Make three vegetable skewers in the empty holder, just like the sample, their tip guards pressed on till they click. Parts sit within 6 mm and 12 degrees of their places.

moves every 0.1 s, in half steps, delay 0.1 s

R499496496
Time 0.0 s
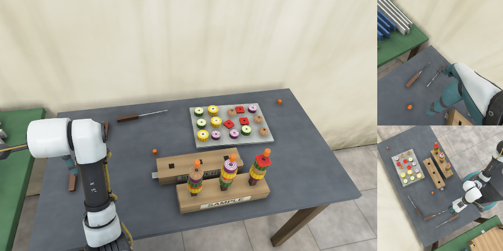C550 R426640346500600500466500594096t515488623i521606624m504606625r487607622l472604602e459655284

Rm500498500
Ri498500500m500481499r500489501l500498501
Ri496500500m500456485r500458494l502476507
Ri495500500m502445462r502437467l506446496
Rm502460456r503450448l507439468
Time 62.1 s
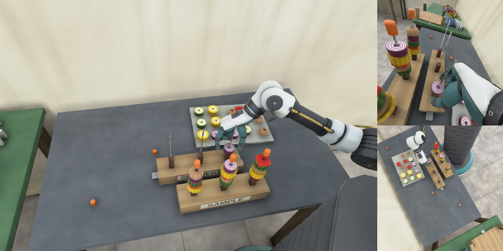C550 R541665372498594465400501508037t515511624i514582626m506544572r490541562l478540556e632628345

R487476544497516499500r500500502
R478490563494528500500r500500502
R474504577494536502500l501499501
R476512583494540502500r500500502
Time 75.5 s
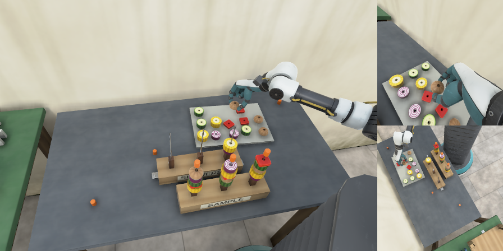C550 R553661422472594481443499582020t515522624i515570625m506544566r490541558l479540553e642618359

R481412418497470499500m500501499l500501499
R479414414497468499500r500501499
R478420410498468501500
R477424407498466501500
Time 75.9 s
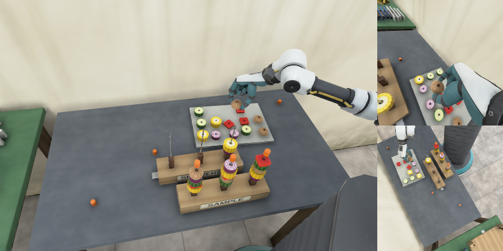C550 R549644405477594476427500569021t515522624i515570625m506544565r490542557l478541552e649612363

R476428403498464501500
R473434401500464500500
R473446401500464500500
R475458407498466501500
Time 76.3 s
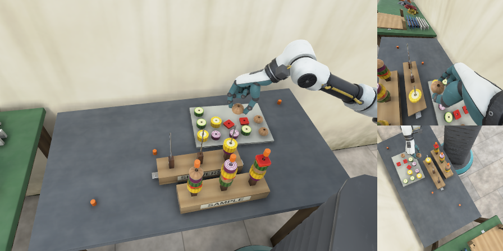C550 R545631385483594471413500549021t515522624i515570625m506544565r490542557l478541552e648611365

R482478428497474499500
R488494454499484498500
R492502475500492500500
hold
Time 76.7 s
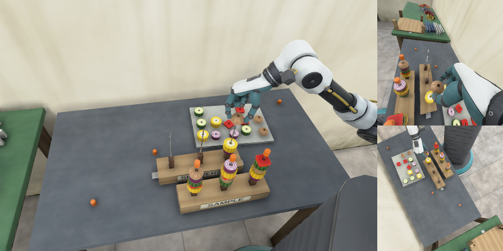C550 R542627372489594468406501534021t515522624i515570625m506544565r490542557l478541552e638619359

R499498498498498501500
Rt501505499i500495499m500500501r500500501l500500501
R497498499500500500500
R497498497
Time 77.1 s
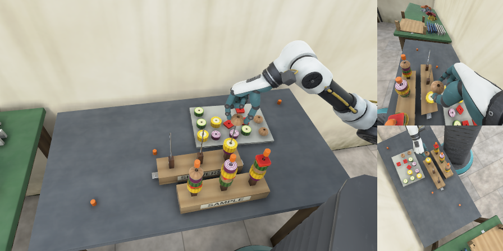C550 R542628372489594467406500533021t515522624i515570625m506544565r490542557l478541552e638619359

hold
hold
R499504498
R499512498501500502500
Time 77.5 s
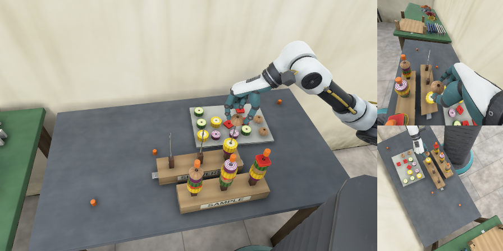C550 R541628372489594467406500533021t515522624i515570625m506544565r490542558l478541553e638620358

R499518498
R499518498
R499518498
R499520496
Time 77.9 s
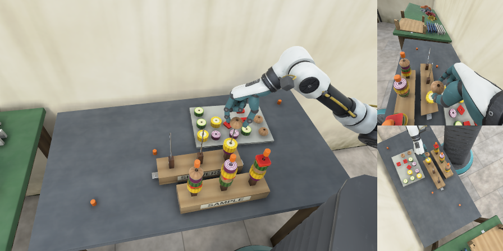C550 R542632372488594468406499533021t515522624i515570625m506544565r490542558l478541553e639621356

R499528496
R499540498
R499556498
R497568499
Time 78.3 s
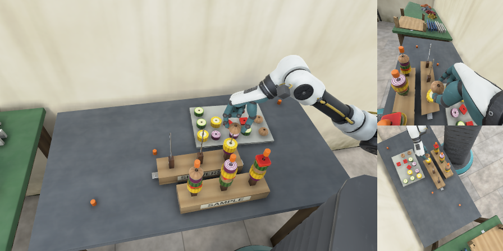C550 R542639372488594468406499533021t515522624i515570625m506544565r490542558l478541553e639623352

R497564499
R499550498
R499534498
R499520498t500504499i500496499
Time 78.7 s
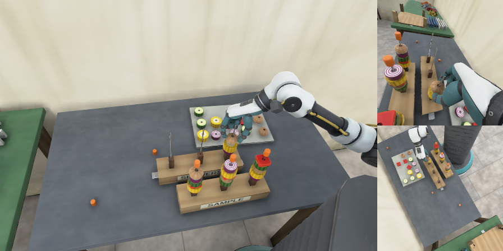C550 R542651372488594468406500533021t516522624i515570625m506544565r490542558l478541553e639627345

R499508498t500501500i500499500
R499502498t500499500i500501500
R499500498t500497500i500503500
Rt500495500i500505500
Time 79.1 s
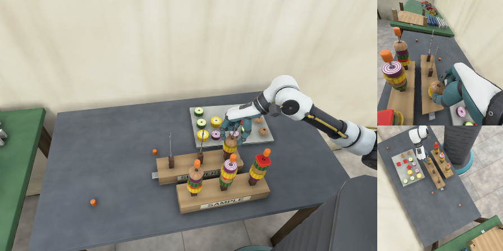C550 R542654372488594468406499533023t515520624i515572625m506544565r490542558l478541553e639628343

Rt500489500i500513500m500499504r500500502l501499502
Rt500491500i500510500m500500506r500500504l501498503
Rm500500506l500499502
Rm500500504r499500503l500500502
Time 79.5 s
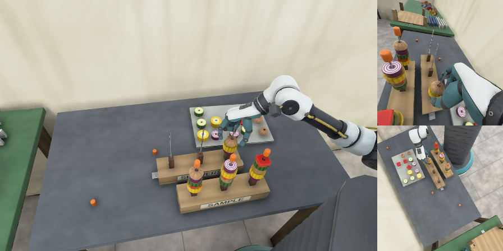C550 R542654372488594468406499533038t515510624i515583625m506544570r490542561l479539555e639628343

R499486504500502500500m500500503l500500502
R498472515498506501500t500503500i501498500r500499504l501499504
R493464538499514503500t500506500i501496500m500500501r500499503
R485468559497524503500t500502500i500499500
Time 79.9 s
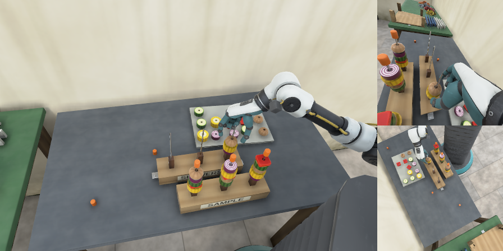C550 R542650375487594467407499536038t515511624i515583625m506544574r490541565l479539559e639627345

R479480574495532506500t500503500i500497500
R474494577495536506500t500499500i499500500
R471506576495538506500
R471514576497540505500t500499500i500501500
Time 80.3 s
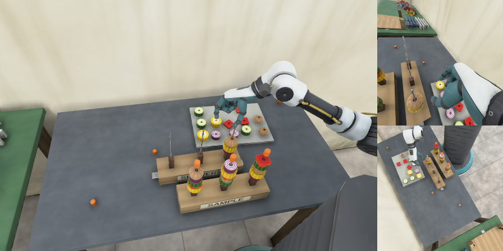C550 R537648390476592469417498556034t515513624i515580625m506544574r490541566l479538560e637624352

R473524574497540505500
R473530574495538506500
R473536574495538506500
R473540574497538503500
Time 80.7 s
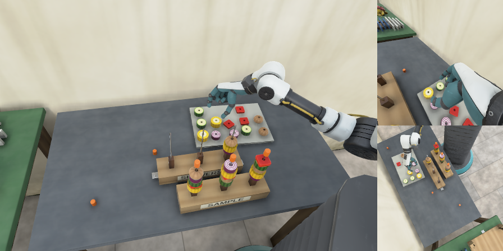C550 R531653406465590473436498577035t515513624i515581625m506544574r490541566l479539560e629625352

R472548570497540503500
R470554570497540505500
R472560570497538505500
R473564567497536505500
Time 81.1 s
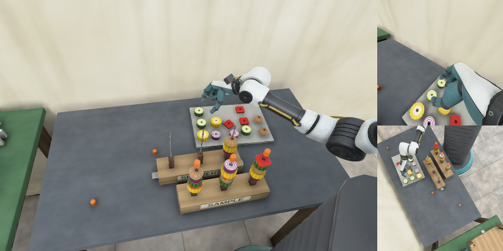C550 R525664422455587481459499591035t515513624i515581625m506544574r490541566l479539560e616625351

R477562555497532505500
R482556543499526503500
R488544529500518500500
R492530513500510500500
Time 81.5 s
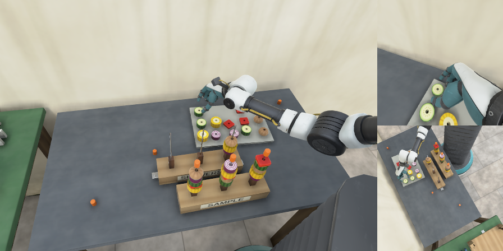C550 R521676434450586489479501598035t515513624i515581625m506544574r490541566l479539560e601621353

R496516501
R499504498
R501498497502502499500
hold
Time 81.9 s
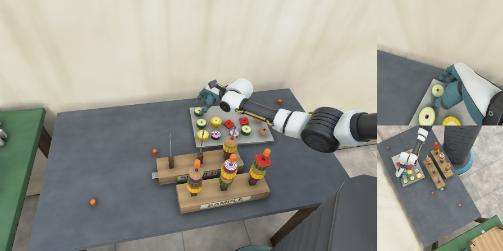C550 R520680435450586490481501598035t515513624i515581625m506544574r490541566l479539560e596618354

hold
R501496497
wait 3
R503494497
hold
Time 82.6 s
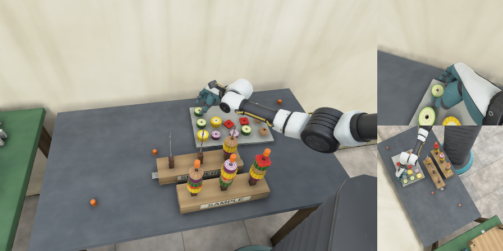C550 R520680436450586491482500598035t515513624i515581625m506544574r490541566l479539560e596618353

hold
hold
R503506497
R503516497501500502500
R503520495
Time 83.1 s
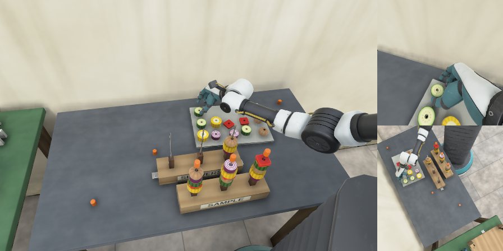C550 R520680436450586491482500598035t515513624i515581625m506544574r490541566l479539560e596619353

R501516497
R499512498
R499510498t500505500i500495500
R501508496
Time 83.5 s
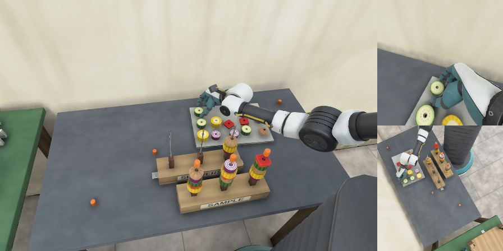C550 R520685436449586491482500598035t515513624i515581625m506544574r490541566l479539560e594617354

R501504496t500505500i500495500
Rt500504500i500495500
R501496497t500503500i500495500
Rt500503500i500495500
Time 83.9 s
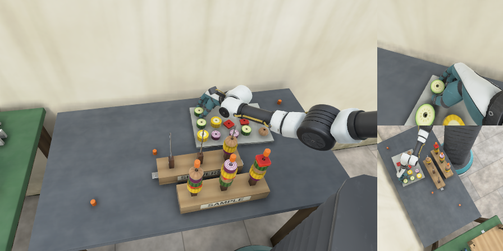C550 R520686435449585491482500598026t515518624i515575625m506544574r490541566l479539560e593616354

Rt500499500i500499500
Rt500504499i501495499r500500499l500501499
R501490496t500509498i501491498m500500497r500500497l500500498
R501480496l501500497
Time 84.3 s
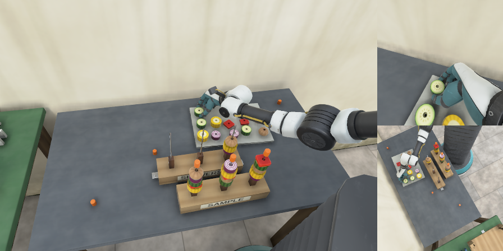C550 R520686435449586491482500598024t515519624i515572625m506544574r490541565l479539559e593616354

R503466491500496500500m500500497r500500497l501500497
R507452481500492500500t501507499i501493499m500500497r500500497
R511442469500486500500m500500497l501500498
R516432457500480500500t500506500i500494499m500500497r500500497l500500498
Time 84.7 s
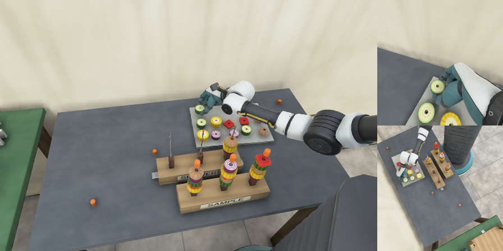C550 R521680433450586489478500598023t515520624i515572625m506544569r490541562l479539556e598620353

R519428448500474500500m500500497l500501498
R522422437500468500500m500500497r500501497
R522420430498466501500l500501499
R523418428498464501500l500501499
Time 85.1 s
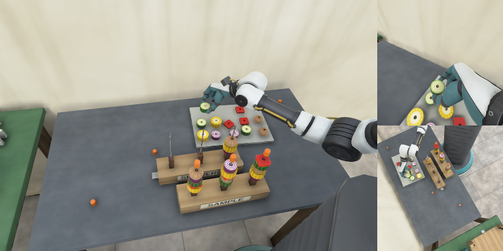C550 R525665422453586480461500592023t515520624i515571625m506544566r490541559l479540553e613625351

R525420425498464501500r500501499
R525422425500462500500
R525424425498462501500
R524424423498460501500
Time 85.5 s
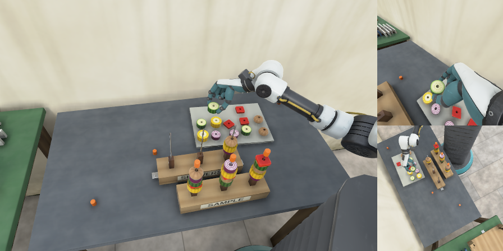C550 R530650406459586469439500579023t515520624i515571625m506544565r490542558l478541553e627624353

R525426421498460501500
R524428421498462501500
R524432423498462501500
R524436423498462501500
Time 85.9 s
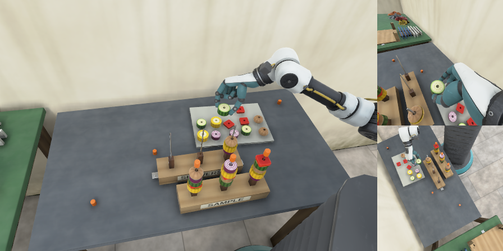C550 R536635390469586459420500560023t515520624i515571625m506544565r490542558l478541552e639618360

R523444426498462501500
R520456431498466501500
R515478447498474501500
R506502467500484500500
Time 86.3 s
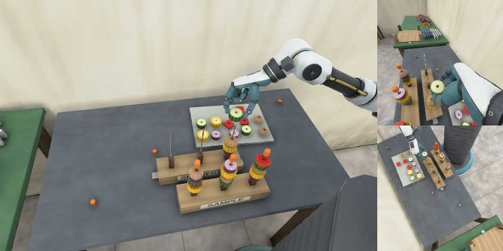C550 R541626375480586452408500538023t515520624i515571625m506544565r490542558l478541552e648608368

R502512485500492500500
R498508494
hold
hold
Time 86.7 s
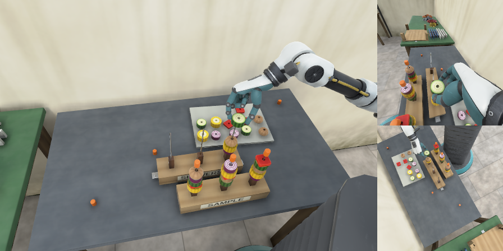C550 R542628372483586451406500533023t515520624i515571625m506544565r490542558l478541552e649608367

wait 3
R497498497
R495500497
hold
hold
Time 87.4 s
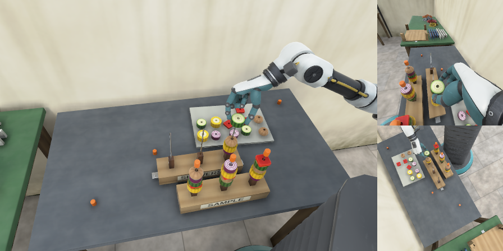C550 R542628372483585451406500533023t515520624i515571625m506544565r490542558l478541552e648609367

hold
R497504499497500499500
R496512501496500499500
R496518501
R497518499498500501500
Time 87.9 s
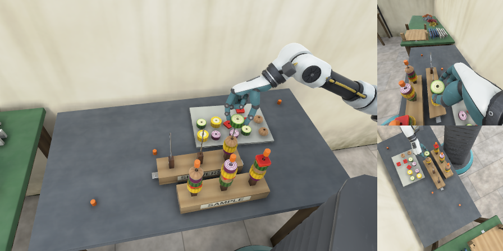C550 R542629373483585450406501533023t515520624i515571625m506544565r490542558l478541552e647610366

R499520496
R499522496
R499534498
R499544498
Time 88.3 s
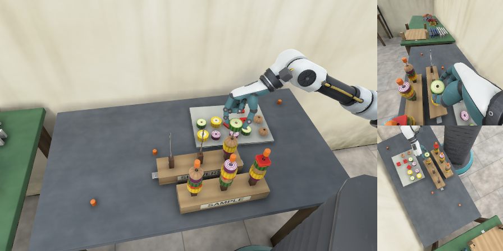C550 R541634373483584449406501533023t515520624i515571625m506544565r490542558l478541552e646613363

R499552498
R499550498
R499538498
R499522498t500505499i501496500
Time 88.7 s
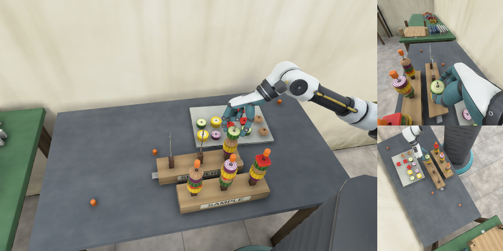C550 R542644373483584449406501533023t515520624i515571625m506544565r490542558l478541552e645618357

R497510499t500502500i500499500
R497504499t500499500i500501500
Rt500496500i500503500
Rt500495500i500505500
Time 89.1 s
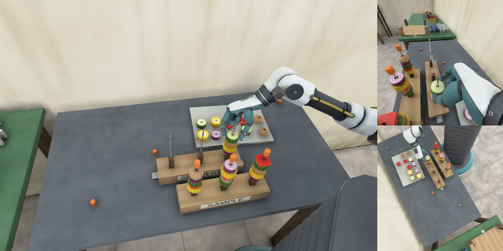C550 R541648373483584449406501533024t515519625i515573625m506544565r490542558l478541552e644620355

Rt500489500i500511500m500500504r500498503l500500502
Rt500492500i500509500m500500506r500497504
Rm500500506r500499506l500499505
Rt500499500m500500505
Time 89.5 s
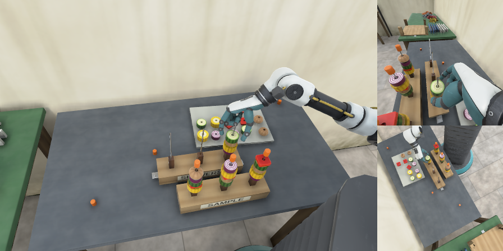C550 R541648373483584449406501533038t515510625i515583625m506544569r490540560l478541554e644620355

R502490508500502500500r500501503l501499504
R508480520502506499500t500503500i500498500m500500502r500500503
R516484543503514497500t500505500i500495500r500500502
R524498564503524495500
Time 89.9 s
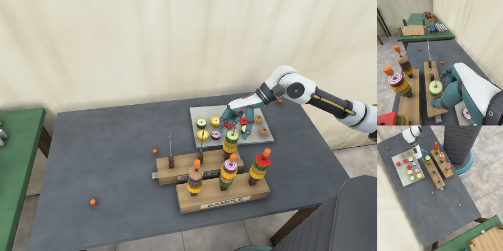C550 R542646375482585450406501535039t515510625i515584625m506544574r490540565l479539559e646618357

R528514575503532495500t500504500i500496500
R529524579505536494500t500499500i500499500
R530530576506538494500t500504500i501494500m500500499r500500499
R528532575506538494500t500499500i500499500m500500501r499500500
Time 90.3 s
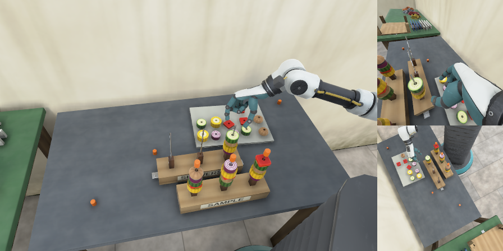C550 R548649390475586456416503554032t515514625i515579625m506544574r490540566l479539559e653611363

R527536573506538494500t500502500r499500500
R527538573506538494500i500502500m500500501r500500501
R527540571506538494500
R527540571506538494500
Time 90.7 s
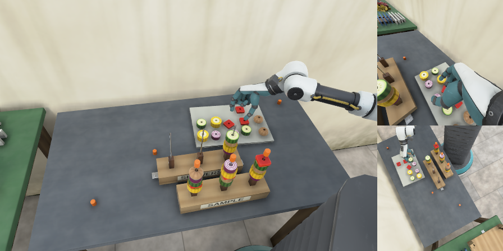C550 R553655404469589465431504572031t515515625i515577625m506544575r490540566l479539559e654611362

R525542572506538494500
R525542572506538494500
R524544570506538494500
R524546570506538494500
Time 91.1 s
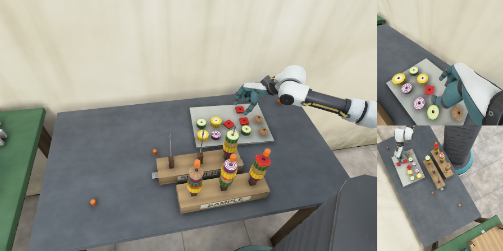C550 R559665422465591479455503589030t515516625i515578625m506544575r490540566l479539559e650615359

R523546566506538494500
R521544560506534494500
R514540546505526494500
R509532529503516497500
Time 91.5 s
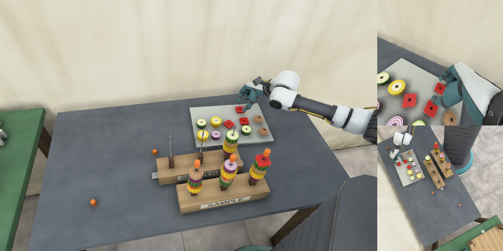C550 R564675437465593492480501598030t515516625i515578625m506544575r490540566l479539559e641620357

R504518513501508497500
R501506504502504499500
hold
hold
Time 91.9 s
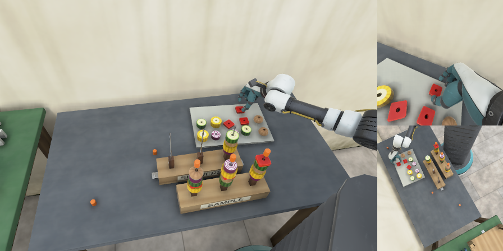C550 R566680441466594495487500599030t515516625i515578625m506544575r490540566l479539559e636621356

hold
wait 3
R501496497
hold
hold
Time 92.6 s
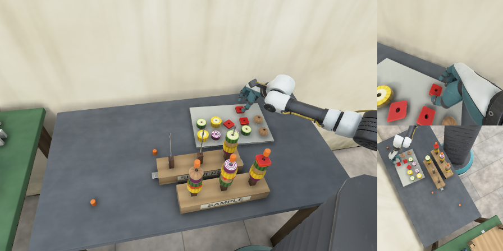C550 R566680441466594496488500599030t515516625i515578625m506544575r490540566l479539559e636622356

hold
R499508498
R499518496
R499524496
R499520498t500505500i500495500
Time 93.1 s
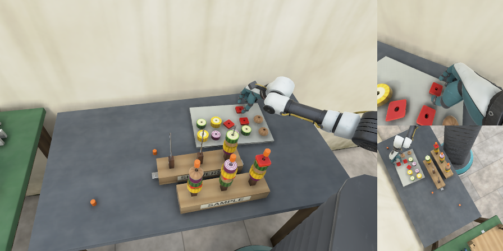C550 R566683441466594496488500599030t515516625i515578625m506544575r490540566l479539559e635622355

R501518497
R499512498t500505500i500495500
R499506498t500505500i500495500
Rt500505500i500495500
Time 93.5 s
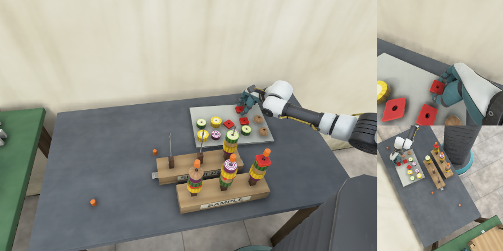C550 R566687441466594496488500599023t515520625i515572625m506544575r490540566l479539559e632623355

Rt500505500i500495500
Rt500502499i500498499
Rt500506498i501494498m500500498r500500498
R499488496t500511497i501490497m500500497r500500497l500500497
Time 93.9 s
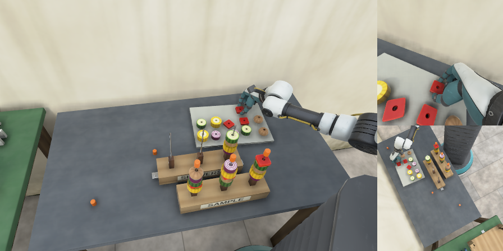C550 R566687441466594496488500599020t516522625i515570625m506544575r490540566l479539559e632623355

R498470492500496500500t500509499i501492499m500500497
R494444481500488500500t500505500i500496500m500500497r500500497
R489422466500476500500t500504500i500497500m500500497r500500497l500500498
R483412451500466500500i500496499m500500497l500501498
